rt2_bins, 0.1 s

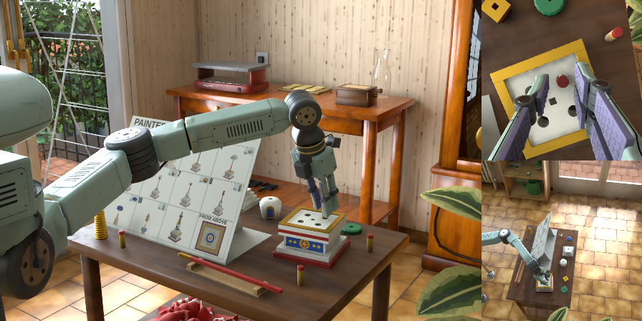R 914 -174 117, 32 -6 -95, -23 -97 -2, 27. Base. Camera -209 -756 606, 77 56 -29, 58 -81 -2

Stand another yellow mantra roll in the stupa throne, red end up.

0 133 118 131 127 126 119 197 128 128 128
